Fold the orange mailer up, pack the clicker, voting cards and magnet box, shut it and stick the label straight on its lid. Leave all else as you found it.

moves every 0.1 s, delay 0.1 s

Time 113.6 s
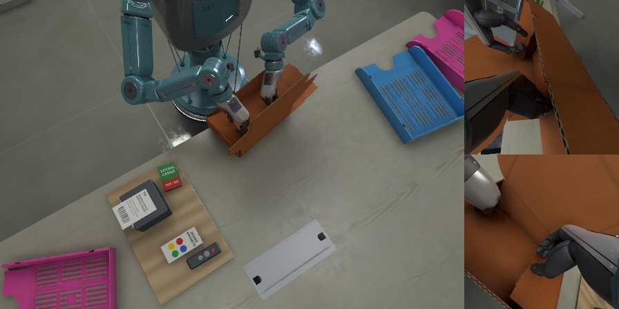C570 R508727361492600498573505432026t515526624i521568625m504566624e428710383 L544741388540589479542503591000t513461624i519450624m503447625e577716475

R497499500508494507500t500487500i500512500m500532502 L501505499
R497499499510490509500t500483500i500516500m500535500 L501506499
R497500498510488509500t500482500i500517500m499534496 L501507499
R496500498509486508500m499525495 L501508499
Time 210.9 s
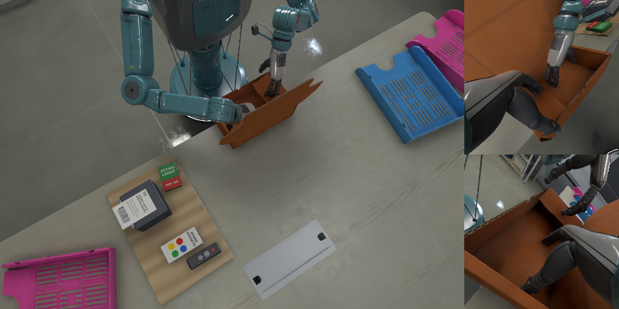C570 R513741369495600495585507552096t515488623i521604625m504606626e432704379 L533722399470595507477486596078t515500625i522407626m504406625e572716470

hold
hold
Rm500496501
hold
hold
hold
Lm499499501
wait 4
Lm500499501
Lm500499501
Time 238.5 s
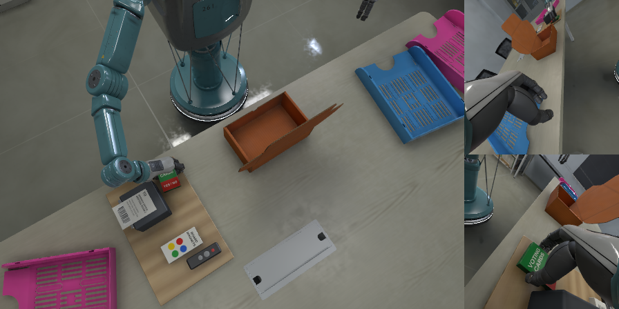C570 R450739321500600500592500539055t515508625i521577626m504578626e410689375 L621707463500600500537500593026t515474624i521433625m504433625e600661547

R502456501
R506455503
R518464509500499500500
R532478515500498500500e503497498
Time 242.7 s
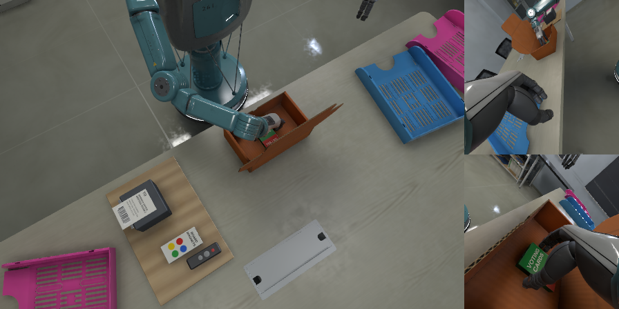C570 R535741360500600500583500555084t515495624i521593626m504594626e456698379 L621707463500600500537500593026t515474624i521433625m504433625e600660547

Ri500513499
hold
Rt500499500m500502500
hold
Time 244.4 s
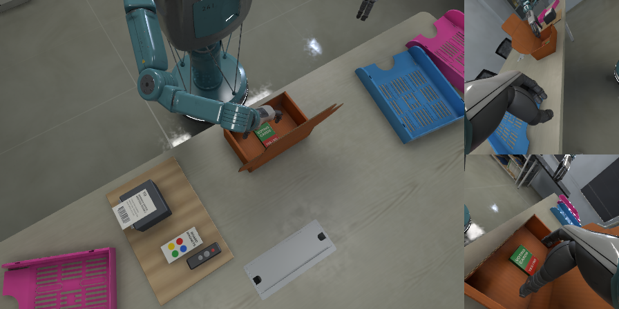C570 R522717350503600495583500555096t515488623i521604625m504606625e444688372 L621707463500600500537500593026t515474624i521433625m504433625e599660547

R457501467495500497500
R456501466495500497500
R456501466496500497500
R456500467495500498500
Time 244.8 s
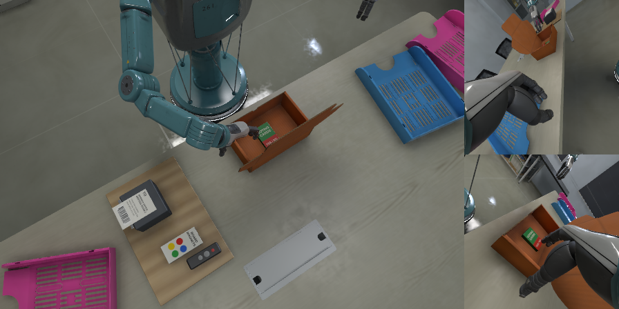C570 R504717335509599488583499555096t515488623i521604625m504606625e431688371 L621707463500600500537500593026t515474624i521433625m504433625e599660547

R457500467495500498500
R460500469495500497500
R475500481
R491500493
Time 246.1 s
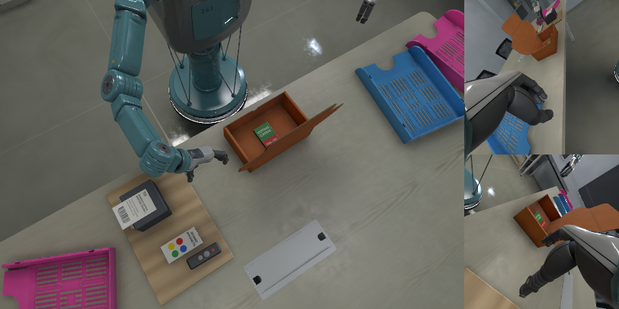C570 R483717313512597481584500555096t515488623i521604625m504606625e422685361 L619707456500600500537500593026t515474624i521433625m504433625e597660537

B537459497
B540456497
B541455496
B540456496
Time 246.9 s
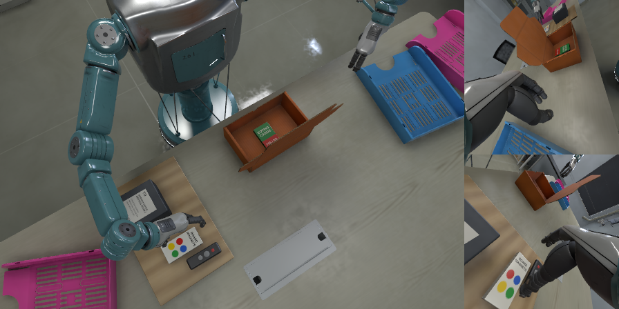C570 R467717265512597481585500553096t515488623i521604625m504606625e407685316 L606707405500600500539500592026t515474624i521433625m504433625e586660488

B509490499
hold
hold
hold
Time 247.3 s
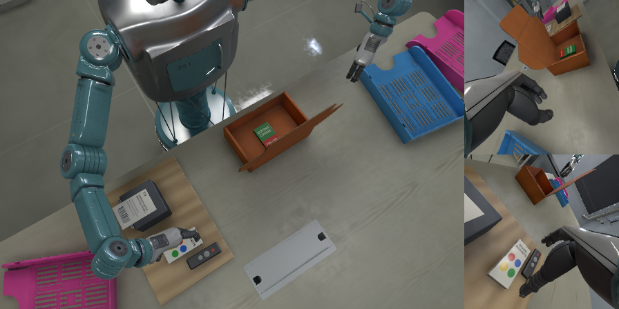C570 R465717260512597481585500553096t515488623i521604625m504606625e406685312 L604707400500600500539500592026t515474624i521433625m504433625e585660484

hold
hold
hold
hold
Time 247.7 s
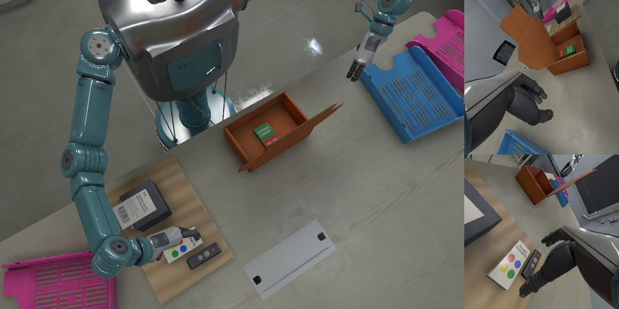C570 R465717261512597481585500553096t515488623i521604625m504606625e406685313 L604707400500600500539500592026t515474624i521433625m504433625e585660484

Rt500499500i500503499
Rt500493498i500510496m500505498
Rt498486493i500515492m500513493
Rt501481487i500519487m500518488
Rt500483487i500517487m500517487
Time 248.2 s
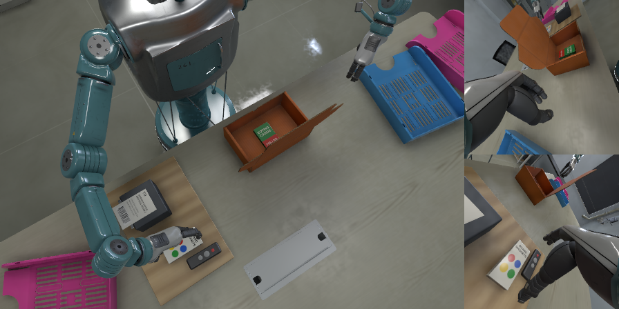C570 R465717261512597481585500553096t514474616i521619618m504618618e406685312 L604707400500600500539500592026t515474624i521433625m504433625e585660484

Rt501490491m500512490
Ri500505494
Rt500498498i500502497
hold
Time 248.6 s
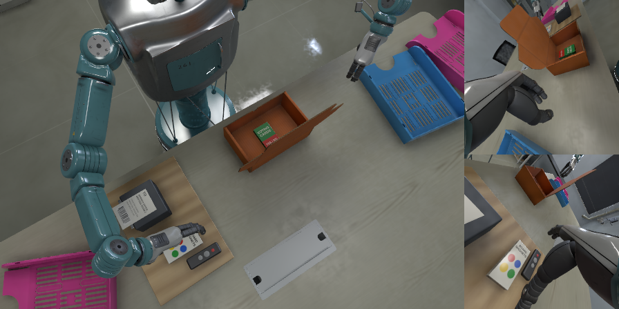C570 R465717261512597481585500553096t515464608i521629608m504630609e406685312 L604707400500600500539500592026t515474624i521433625m504433625e585660484

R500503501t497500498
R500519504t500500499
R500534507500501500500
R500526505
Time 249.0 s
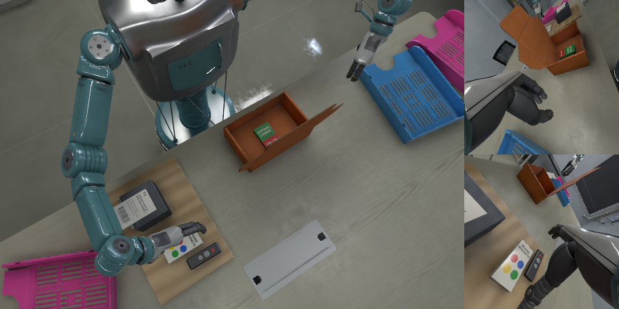C570 R465725262512597481585500553096t515464606i521630607m504630608e404689314 L604707400500600500539500592026t515474624i521433625m504433625e585660484

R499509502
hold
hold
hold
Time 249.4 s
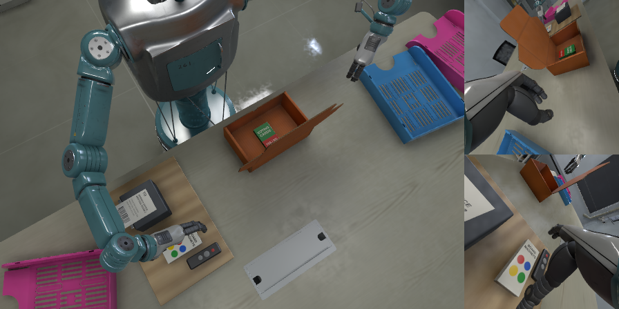C570 R465727263512597481585500552096t515464606i521630607m504630608e404691315 L604707400500600500539500592026t515474624i521433625m504433625e585660484

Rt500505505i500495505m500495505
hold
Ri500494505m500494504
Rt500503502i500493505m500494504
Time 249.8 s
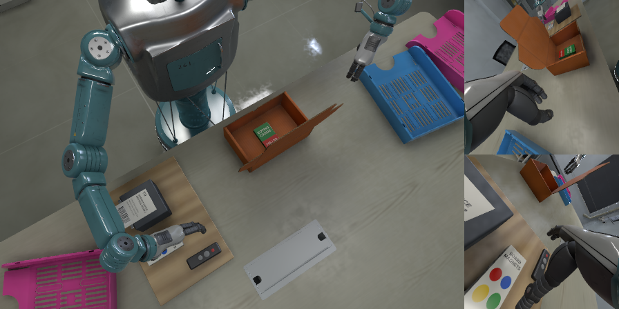C570 R465727263512597481585500552096t515468611i521625612m504625613e404691315 L604707400500600500539500592026t515474624i521433625m504433625e585660484

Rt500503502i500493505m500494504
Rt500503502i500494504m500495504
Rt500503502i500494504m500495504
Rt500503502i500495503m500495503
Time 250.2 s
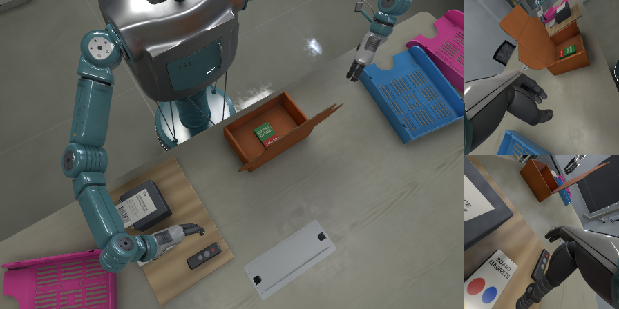C570 R465727263512597481585500552096t515472614i521617617m504618618e404690315 L604707400500600500539500592026t515474624i521433625m504433625e585660484

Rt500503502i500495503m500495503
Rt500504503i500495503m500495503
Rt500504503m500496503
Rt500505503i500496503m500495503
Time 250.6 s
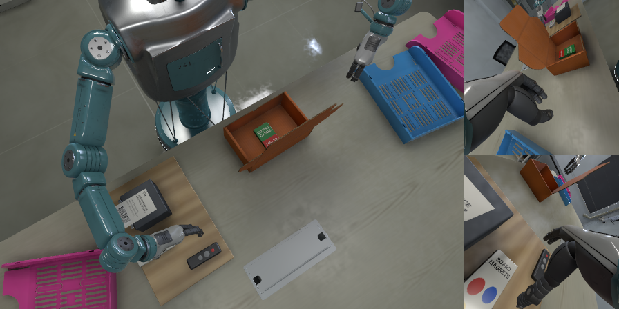C570 R465727263512597481585500552096t515477617i521611621m504612622e404690315 L604707400500600500539500592026t515474624i521433625m504433625e585660484

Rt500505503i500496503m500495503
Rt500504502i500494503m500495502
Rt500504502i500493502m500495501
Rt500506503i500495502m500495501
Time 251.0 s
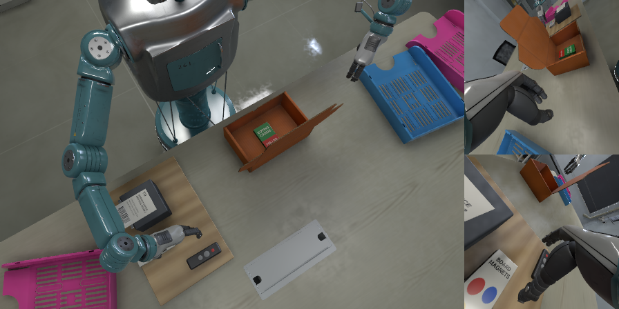C570 R465727263512597481585500552096t515482620i521604625m504606625e404691315 L604707400500600500539500592026t515474624i521433625m504433625e585660484

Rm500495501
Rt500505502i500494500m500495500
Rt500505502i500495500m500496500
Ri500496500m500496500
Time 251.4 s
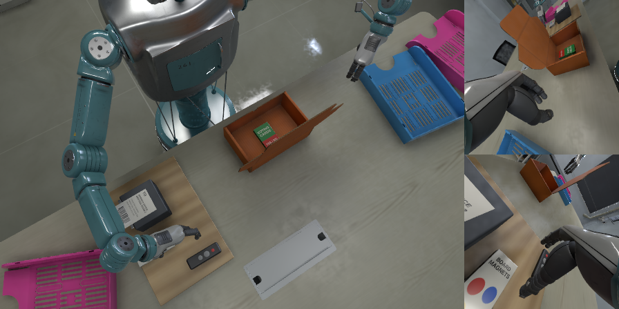C570 R465727263512597481585500552095t515488623i521597626m504600625e404691315 L604707400500600500539500592026t515474624i521433625m504433625e585660484

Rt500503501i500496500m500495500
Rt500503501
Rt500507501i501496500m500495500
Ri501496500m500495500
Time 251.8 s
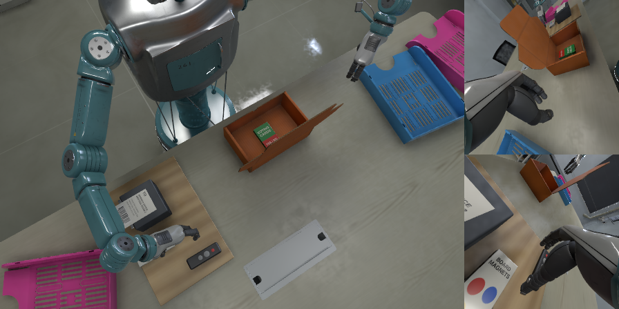C570 R465727263512597481585500552085t515493625i521593626m504594625e404691315 L604707400500600500539500592026t515474624i521433625m504433625e585660484

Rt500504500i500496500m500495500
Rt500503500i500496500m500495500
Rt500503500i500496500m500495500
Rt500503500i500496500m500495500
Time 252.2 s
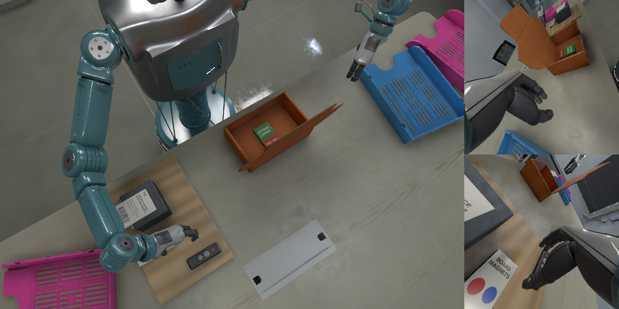C570 R465727263512597481585500552074t515499625i521588626m504588625e404691315 L604707400500600500539500592026t515474624i521433625m504433625e585660484

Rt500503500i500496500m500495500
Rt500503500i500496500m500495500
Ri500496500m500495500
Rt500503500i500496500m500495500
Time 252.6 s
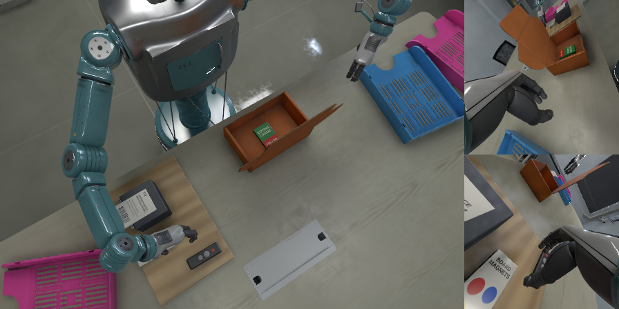C570 R465727263512597481585500552064t515503625i521583626m504582626e404691315 L604707400500600500539500592026t515474624i521433625m504433625e585660484

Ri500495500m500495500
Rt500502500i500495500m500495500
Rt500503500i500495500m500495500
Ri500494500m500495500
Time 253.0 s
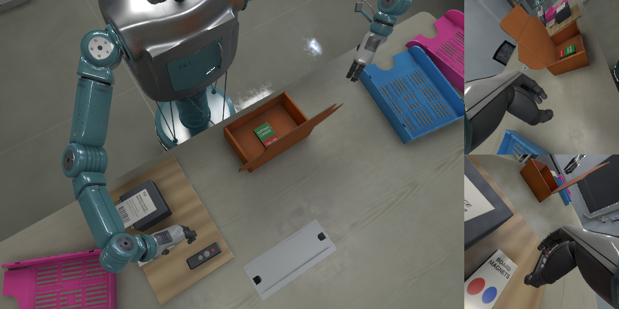C570 R465727263512597481585500552055t515505625i521577626m504575626e404690315 L604707400500600500539500592026t515474624i521433625m504433625e585660484

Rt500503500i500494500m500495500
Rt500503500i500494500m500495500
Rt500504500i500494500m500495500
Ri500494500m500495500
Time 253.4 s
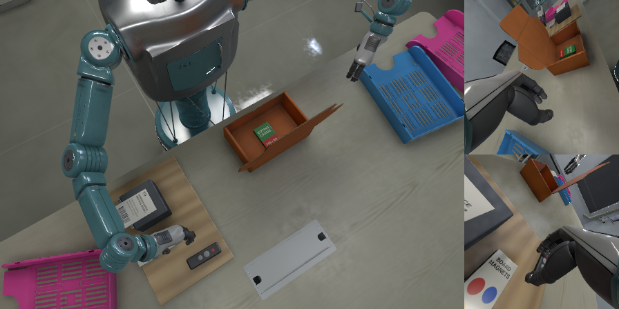C570 R465727263512597481585500552045t515509625i521569626m504569626e404691315 L604707400500600500539500592026t515474624i521433625m504433625e585660484

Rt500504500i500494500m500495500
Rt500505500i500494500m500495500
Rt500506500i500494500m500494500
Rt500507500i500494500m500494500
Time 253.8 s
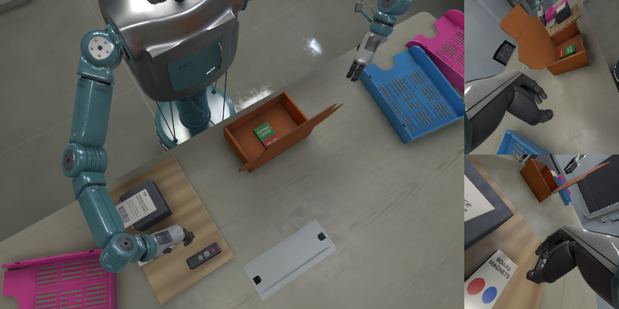C570 R465727263512597481585500552032t515515625i521561626m505562626e404691315 L604707400500600500539500592026t515474624i521433625m504433625e585660484

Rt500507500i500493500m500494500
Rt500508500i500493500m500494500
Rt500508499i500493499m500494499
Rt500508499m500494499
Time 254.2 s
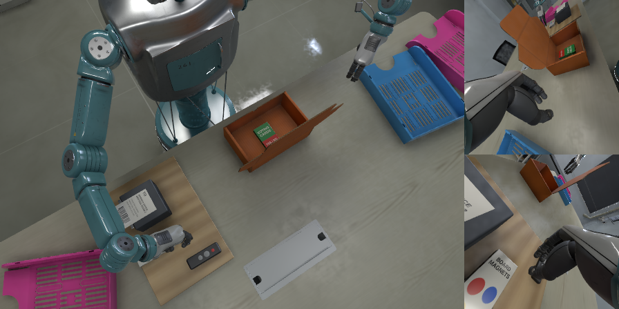C570 R465727263512597481585500552015t515524625i521553626m505555625e404690315 L604707400500600500539500592026t515474624i521433625m504433625e585660484

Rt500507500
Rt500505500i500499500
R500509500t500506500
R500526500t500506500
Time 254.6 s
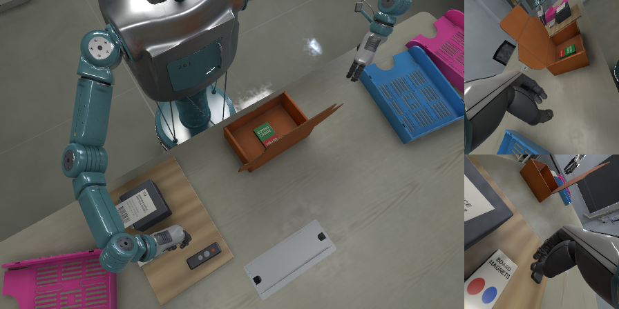C570 R465728263512597481585500552004t515531624i521551625m505551625e404691315 L604707400500600500539500592026t515474624i521433625m504433625e585660484

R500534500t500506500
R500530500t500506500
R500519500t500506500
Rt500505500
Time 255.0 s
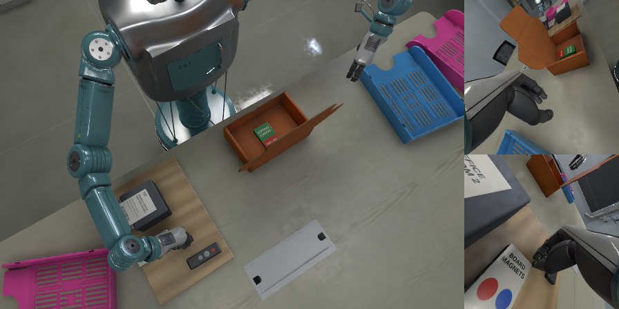C570 R465740263512597481585499552000t515538625i521550625m505551625e405695316 L604707400500600500539500592026t515474624i521433625m504433625e585660484

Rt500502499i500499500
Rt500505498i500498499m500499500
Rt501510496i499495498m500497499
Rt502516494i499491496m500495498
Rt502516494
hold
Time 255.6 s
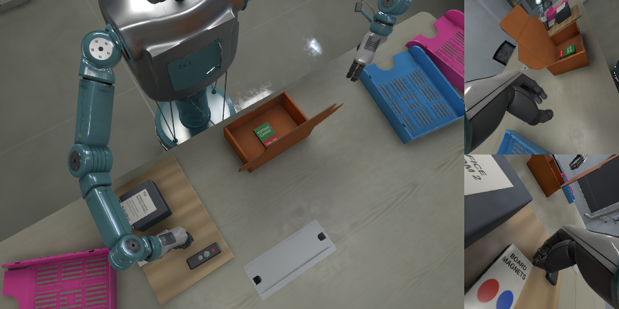C570 R465740263512597481585499552000t514542623i521549625m504548624e405695316 L604707400500600500539500592026t515474624i521433625m504433625e585660484

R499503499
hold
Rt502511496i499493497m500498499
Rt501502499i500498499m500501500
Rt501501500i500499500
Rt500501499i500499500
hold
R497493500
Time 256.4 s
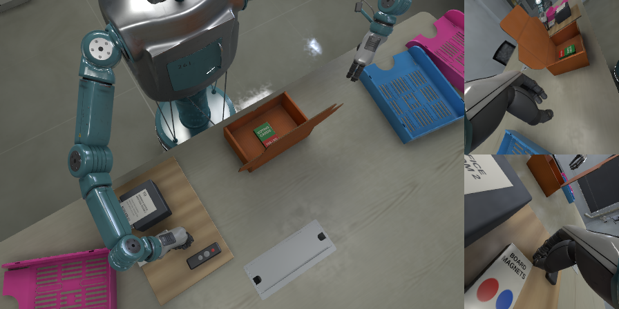C570 R465740263512597481585499552000t514540624i522549625m504549624e405695316 L604707400500600500539500592026t515474624i521433625m504433625e585660484

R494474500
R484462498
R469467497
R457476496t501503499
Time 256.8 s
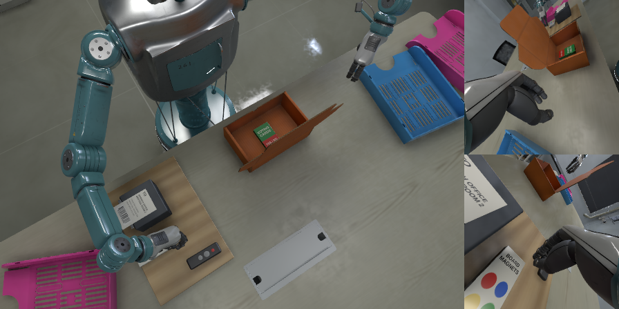C570 R458728262512597481585500552000t514540623i522550625m504549624e400691316 L604707400500600500539500592026t515474624i521433625m504433625e585660484

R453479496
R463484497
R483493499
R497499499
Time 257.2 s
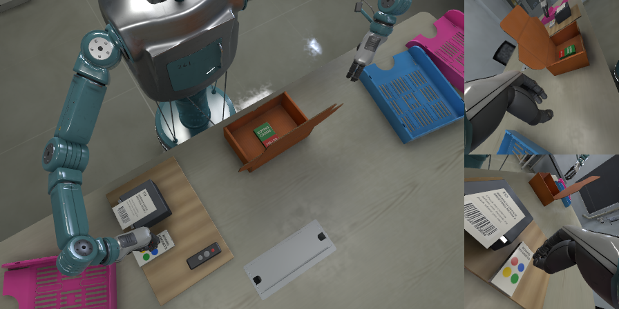C570 R443721261512597481585500552000t515540623i522550625m504549624e392687317 L604707400500600500539500592026t515474624i521433625m504433625e585660484

hold
R500500500
Rt501496502i500505501m500507502
Rt499470504i502534503m499538504
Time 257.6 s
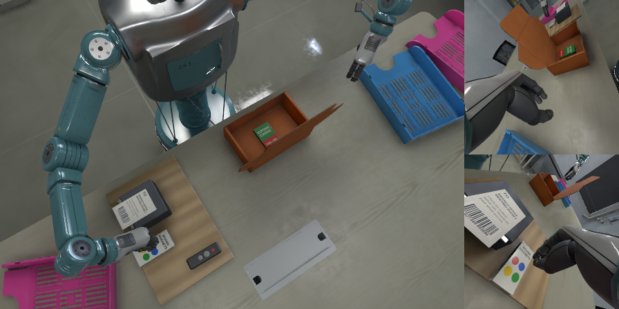C570 R443721261512597481585500552000t515539624i522551626m504551625e392687317 L604707400500600500539500592026t515474624i521433625m504433625e585660484

Rt501439493i502563493m499568492
Rt499438485i500567482m500565483
Rt499457483i497542482
Rt499478485i497517489
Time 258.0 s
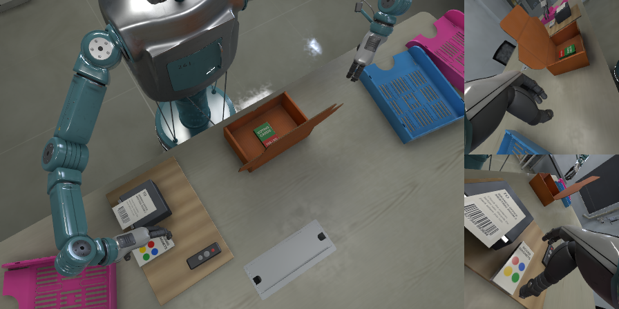C570 R443721261512597481585500552096t514474615i522622614m504623614e392687317 L604707400500600500539500592026t515474624i521433625m504433625e585660484

Rt501490492i499508493m500507495
Rm500504497
Rt501498498
R500509499t500504504i500496504m500495504
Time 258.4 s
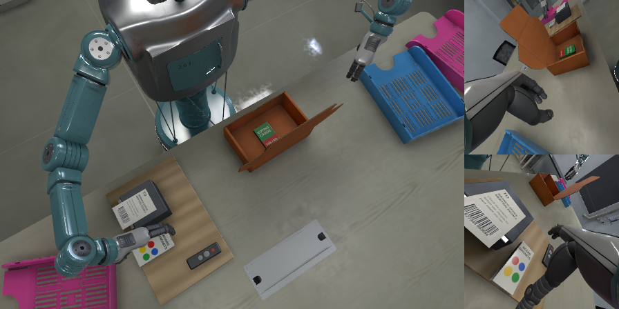C570 R443721261512597481585500552096t515464607i521630607m504630609e392687317 L604707400500600500539500592026t515474624i521433625m504433625e585660484

R500526499m500495504e500506502
R500536499t500504504i500495504m500495504
R499535499t500504503i500494505m500496504
R500530500i500494504m500496504
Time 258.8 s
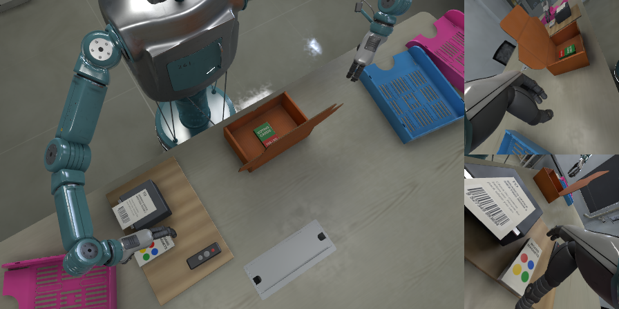C570 R443734260512597481585500552096t515469612i521623613m504624614e393691318 L604707400500600500539500592026t515474624i521433625m504433625e585660484

R500523500t500503502i500494504m500495504
R500515500t500503502i500494504m500494504
Rt500503502m500494504
Rt500503502i500496503m500495504
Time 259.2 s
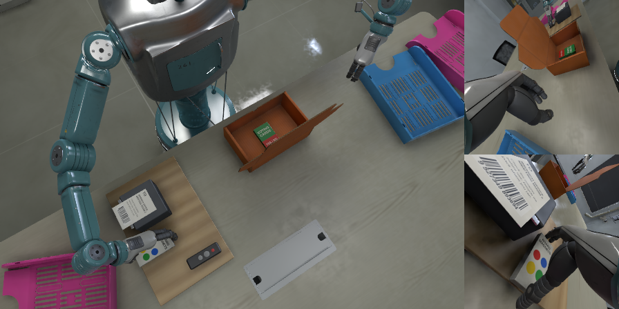C570 R443741260512597481585500552096t515473615i521616618m504617619e394693319 L604707400500600500539500592026t515474624i521433625m504433625e585660484

R500500500t500503502i500496503m500495503
Rt500504502i500495503m500494503
R500500500t500504502i500499500m500494503
Rt500505503m500495503
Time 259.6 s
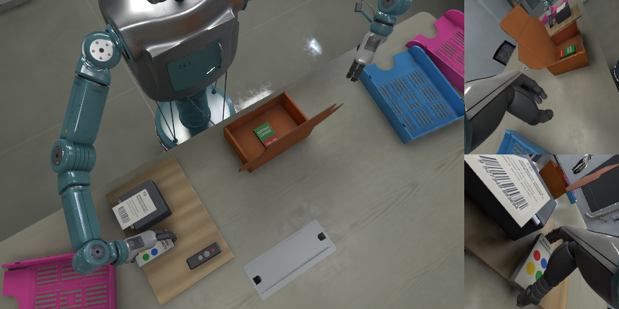C570 R443741260512597481585500552096t515478617i521613620m504611623e394693319 L604707400500600500539500592026t515474624i521433625m504433625e585660484

Rt500502501i500496502m500499500
Rt500507502i500492503m500497499
R500500500t500512504i500489504m500495500
Rt500512504i500489504m500494501
Rt500512504i500489504m500493501
hold
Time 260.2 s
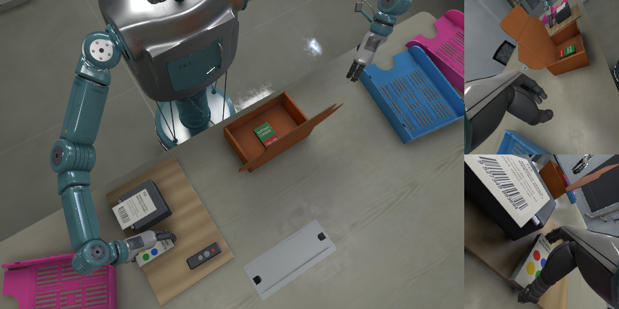C570 R443740260512597481585500552096t515481619i521611621m504610623e394693319 L604707400500600500539500592026t515474624i521433625m504433625e585660484

hold
R500484500
R500468500
R501456501
R503453504
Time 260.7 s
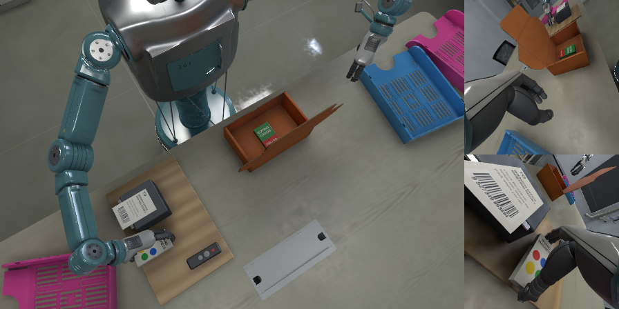C570 R443732260512597481585500552096t516482620i521612621m504611623e392690318 L604707400500600500539500592026t515474624i521433625m504433625e585660484

R510461513
R517475524
R524488534e486504507
R529495541e487505507
